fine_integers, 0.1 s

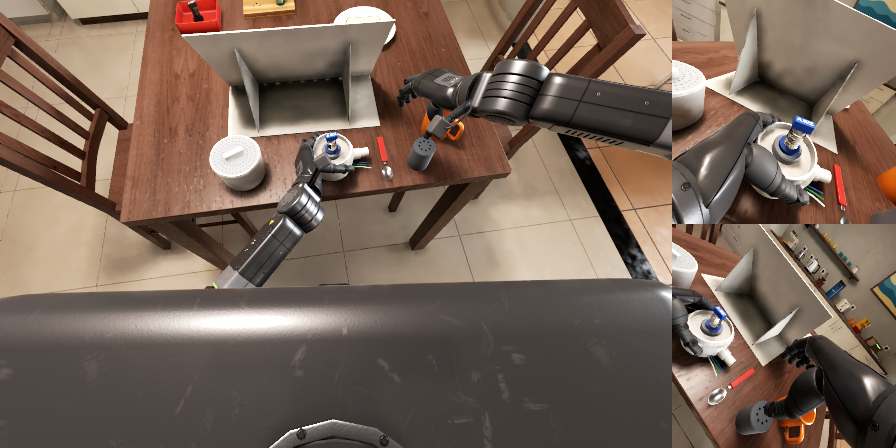R 476 -181 174, 19 4 -98, 84 51 18, 73, tips 15 3 125, 22 90 125, 4 91 126, -13 90 122, -27 88 109. L 474 -7 51, 54 -65 -53, -77 -64 1, 96, tips 17 12 123, 23 -109 123, 6 -107 125, -12 -104 121, -28 -101 104. Base. Camera 51 -3 655, 37 -1 -93, -3 -100 0
47603,-18091,17362,14784,25938,1894,7273,1540,281,12478,2153,9042,12547,414,9066,12574,-1259,9042,12180,-2680,8813,10943,47420,-690,5084,22083,-10231,12205,9600,1738,1198,12254,2318,-10882,12271,552,-10704,12505,-1155,-10411,12143,-2839,-10136,10399,0,0,0

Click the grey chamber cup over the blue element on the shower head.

47739,-21775,14773,13879,27101,898,7292,1550,290,12481,2151,9063,12546,416,9087,12575,-1255,9044,12159,-2766,9205,10792,47347,-727,4746,22126,-10277,12235,9010,1047,319,12331,2183,-9605,12660,606,-10205,12590,-1121,-9818,12251,-2785,-10073,10465,10,2,-2
